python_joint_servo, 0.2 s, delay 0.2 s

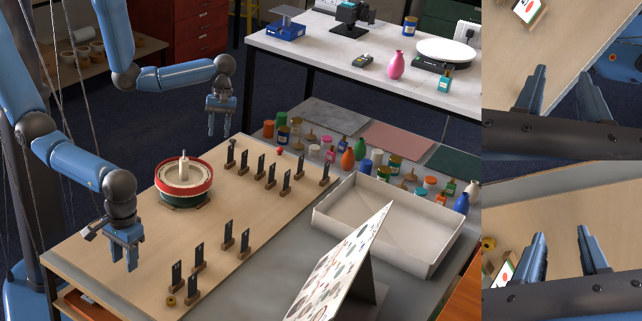R joints 4 29 66 0 -95 -94, 606 -249 83, 0 0 -100, -100 0 0, 40. L joints 37 1 105 18 -108 88, 397 378 90, 14 -25 -96, -87 -50 0, 41. Torso joints 830. Base. Camera 1419 -960 1066, -48 69 -54, 80 60 6
right.servo_j([0.063, 0.504, 1.159, 0.001, -1.666, -1.635])
right.gripper.move(0.040)
left.servo_j([0.654, 0.020, 1.832, 0.307, -1.880, 1.532])
left.gripper.move(0.041)
torso.move(0.830)
base.move(0.000, 0.000, 0.000)

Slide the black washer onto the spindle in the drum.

right.servo_j([0.064, 0.504, 1.159, 0.001, -1.666, -1.636])
left.servo_j([0.801, 0.150, 1.597, 0.297, -1.818, 1.357])
